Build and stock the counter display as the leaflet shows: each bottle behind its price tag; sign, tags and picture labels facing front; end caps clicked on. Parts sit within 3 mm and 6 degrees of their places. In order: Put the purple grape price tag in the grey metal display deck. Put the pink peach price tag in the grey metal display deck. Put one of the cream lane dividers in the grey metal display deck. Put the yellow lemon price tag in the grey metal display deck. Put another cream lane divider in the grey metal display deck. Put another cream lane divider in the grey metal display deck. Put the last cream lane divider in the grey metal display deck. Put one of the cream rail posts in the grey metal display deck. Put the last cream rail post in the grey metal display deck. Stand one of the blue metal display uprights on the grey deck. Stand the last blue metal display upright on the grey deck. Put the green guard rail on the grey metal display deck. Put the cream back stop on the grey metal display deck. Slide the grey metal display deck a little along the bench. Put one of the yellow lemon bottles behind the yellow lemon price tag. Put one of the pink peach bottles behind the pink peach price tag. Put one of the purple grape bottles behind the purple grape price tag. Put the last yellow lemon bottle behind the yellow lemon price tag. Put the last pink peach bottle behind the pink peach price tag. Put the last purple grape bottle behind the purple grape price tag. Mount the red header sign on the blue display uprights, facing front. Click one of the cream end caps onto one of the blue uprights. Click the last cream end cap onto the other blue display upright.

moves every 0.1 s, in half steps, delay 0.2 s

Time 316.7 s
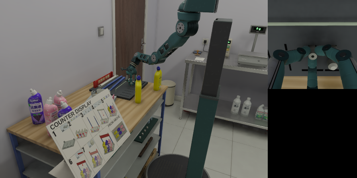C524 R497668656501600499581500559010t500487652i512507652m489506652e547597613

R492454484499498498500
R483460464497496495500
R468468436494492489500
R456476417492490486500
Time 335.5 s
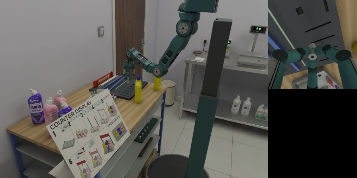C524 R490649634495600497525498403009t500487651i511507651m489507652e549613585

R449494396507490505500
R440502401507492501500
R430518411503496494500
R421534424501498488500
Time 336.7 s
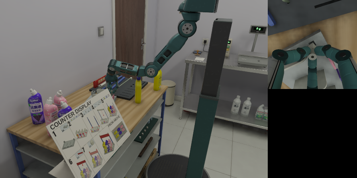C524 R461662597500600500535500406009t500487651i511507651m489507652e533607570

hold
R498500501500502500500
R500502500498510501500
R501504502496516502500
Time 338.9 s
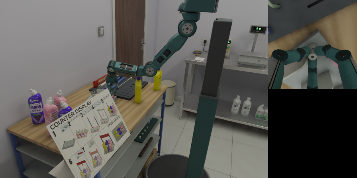C524 R461664597498600498520498402009t500487651i511507651m489507652e531606570

R500512500
R500510500
R500506500
hold
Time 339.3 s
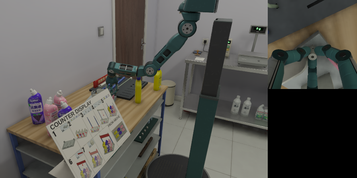C524 R461667597499600498520498402009t500487651i511507651m489507652e531606570

hold
hold
Rt500510496i487492493m513492492
Rt500501500i499500500m501500500
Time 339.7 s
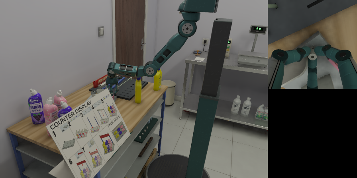C524 R461668597498600498520498402009t500487651i511507651m489507652e531606570

Rt500499500i501500500m499500500
Rt500499500i501501500m499501500
Rt500498499i501501499m499501499
Rt500498499i502501499m498501499
Rt500497499i503502499m498501499
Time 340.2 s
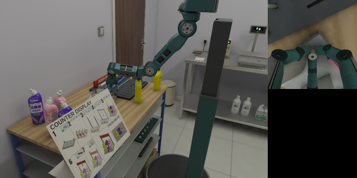C524 R461668597498600498520498402014t500485652i513508652m486508652e531606570

Ri502501500m498501500
Rt500498501i502501501m498501501
Rt500498501m498501501
Ri501501501
hold
Rm499501500
hold
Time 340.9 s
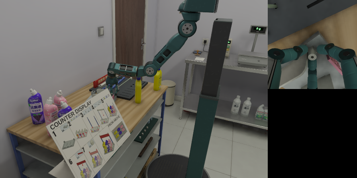C524 R461668597498600498520498402022t500480652i517510652m483510652e531606570

R500490500
R500472500
R508458498501500497500t500494500i506503500m495503500
R523456492502500492500t500493500
R525454491502500487500
R512448498501500486500
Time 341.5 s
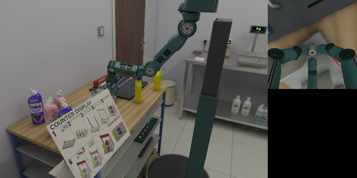C524 R462663597499600498520498402025t500479652i518510652m482510652e531606570

R488436511501500488500
R465428523502502490500
R447426533501502493500
R437426538
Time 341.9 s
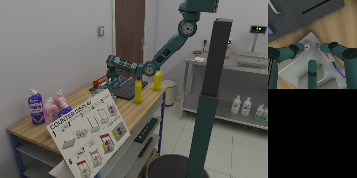C524 R464652597507600499520498402035t500474652i523513652m478513652e528604570

R435426539501498502500
R438424540503498505500
R441424538503498510500
R443426537504498512500
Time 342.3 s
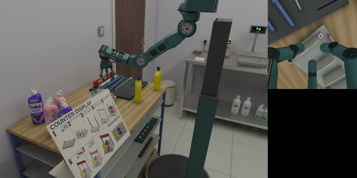C524 R453637604510600499519498402036t500474652i523513652m478513652e514590575

R450434534504498512500
R460446528503498510500
R474464519502500508500
R487484509500500504500
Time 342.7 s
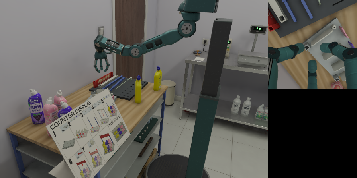C524 R441622612503600502521501402036t500473652i523513652m478513652e506576579

hold
hold
hold
B498500504
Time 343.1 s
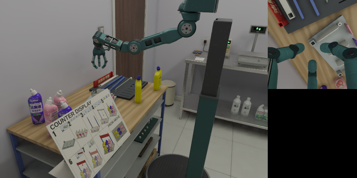C524 R437617614500600502521502402036t500473652i523513652m478513652e504571581

B492500516
B482499533
R503496494 B473499550
B467498562
R507492491 B463498569
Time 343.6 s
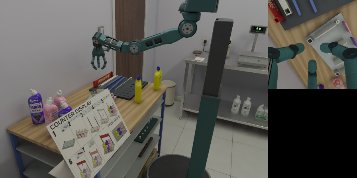C524 R437618607500600502525502403036t500473652i523513652m478513652e506571576

B462497573
B463498570
B467498561
B473499548
